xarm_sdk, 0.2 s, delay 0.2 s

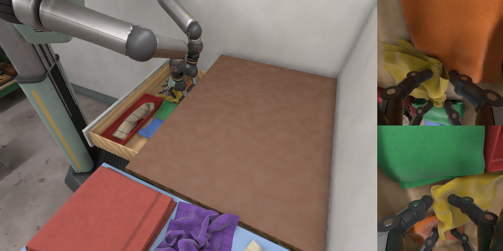R 496 -6 721, -4 25 -97, -84 51 17, 20, tips 0 -19 145, 23 96 135, 0 18 147, -23 102 130. L 540 72 722, -24 -8 -97, 84 -51 -17, 19, tips 0 19 145, 23 -101 131, 0 -18 146, -23 -101 131. Base. Camera 494 -945 1429, 4 71 -70, 100 -8 -2
right.set_servo_cartesian([495.9, -6.2, 720.6, 170.2, 11.1, -123.0])
right.set_gripper_position(133)
right.move_thumb(0.0, -19.4, 145.2)
right.move_index(23.0, 96.5, 134.5)
right.move_middle(0.0, 18.0, 146.5)
right.move_ring(-23.0, 102.0, 129.8)
left.set_servo_cartesian([539.5, 72.3, 722.2, -170.1, 11.3, 60.8])
left.set_gripper_position(130)
left.move_thumb(0.0, 19.2, 144.9)
left.move_index(23.0, -100.7, 130.8)
left.move_middle(0.0, -17.8, 146.5)
left.move_ring(-23.0, -100.7, 130.9)
base.move(0.0, 0.0, 0.0)

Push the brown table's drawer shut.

right.set_servo_cartesian([496.5, -5.5, 721.0, 171.0, 10.9, -122.9])
right.move_thumb(0.0, -19.7, 145.4)
right.move_index(23.0, 102.3, 129.0)
right.move_middle(0.0, 17.6, 146.3)
right.move_ring(-23.0, 103.0, 129.0)
left.set_servo_cartesian([540.7, 72.0, 722.1, -170.9, 11.6, 60.7])
left.set_gripper_position(137)
left.move_thumb(0.0, 20.1, 145.0)
left.move_index(23.0, -102.8, 128.6)
left.move_middle(0.0, -18.7, 146.6)
left.move_ring(-23.0, -103.1, 129.4)
base.move(-0.1, 0.0, 0.0)
